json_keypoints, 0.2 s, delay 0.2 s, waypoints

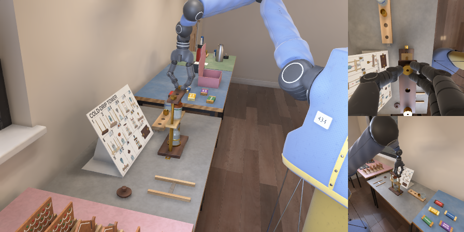R 345 -693 306, 0 0 -100, -69 72 0, 14, tips 0 -18 176, 15 19 178, -15 17 178. Base. Camera 1035 494 744, -45 -80 -40, -88 47 6
{"arm": {"points": [344.9, -693.5, 426.0, 356.5, -705.1, 305.9, 333.2, -680.9, 306.0], "thumb": [0.0, -18.1, 176.1], "index": [15.2, 18.7, 177.5], "middle": [-15.2, 17.4, 177.6]}, "base": [0.0, 0.0, 0.000]}

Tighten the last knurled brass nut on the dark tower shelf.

{"arm": {"points": [342.6, -693.6, 428.0, 341.9, -703.8, 308.0, 342.4, -683.8, 308.0], "thumb": [0.0, 3.7, 166.4], "index": [15.2, 1.6, 170.9], "middle": [-15.2, -0.1, 170.3]}}
